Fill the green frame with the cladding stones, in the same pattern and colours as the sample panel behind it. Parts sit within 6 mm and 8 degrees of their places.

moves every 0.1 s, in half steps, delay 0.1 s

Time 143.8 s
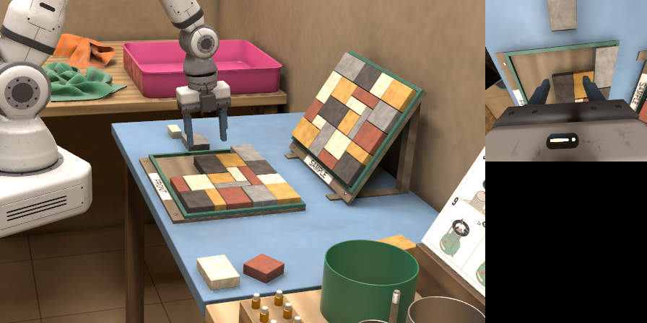C522 R485651657509600502595491531066e431518630

R475504603497502510500
R474510602499500509500
R478516594499500509500
R484520570499500509500
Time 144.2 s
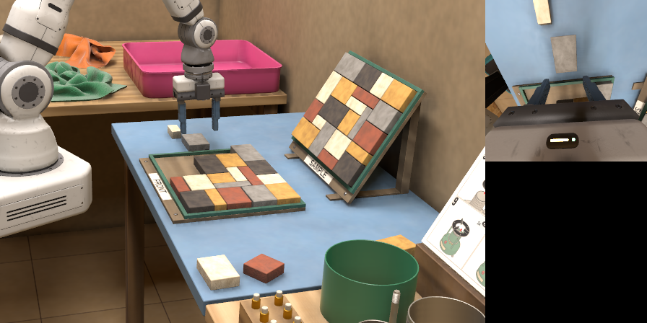C522 R480653678503600500595497531066e432521641

R489520545
R495512521
hold
hold
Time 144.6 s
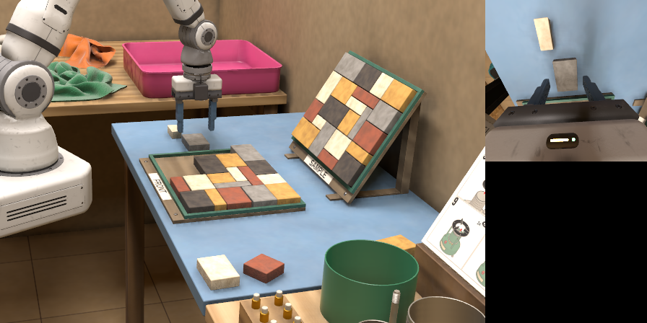C522 R478656687500600499595500531066e434525649

hold
R500500500
R500502500
R499514498
R499528498500498500500
